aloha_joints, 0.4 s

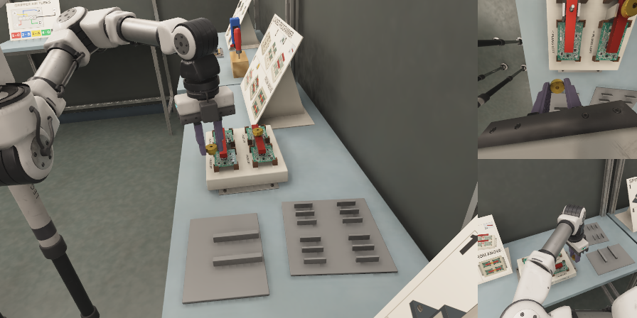R joints -87 111 75 128 65 88 -148, 577 109 121, 1 0 -100, 97 26 0, 26. Torso joints 584. Base. Camera 625 -538 474, 1 86 -52, 99 -6 -8
[-1.523, 1.936, 1.316, 2.234, 1.133, 1.532, -2.580, 0.24, 0.584, 0.000, 0.000, 0.000]

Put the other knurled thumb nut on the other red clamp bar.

[-1.635, 1.962, 1.403, 2.079, 1.161, 1.516, -2.818, 0.14, 0.585, 0.000, 0.000, 0.000]
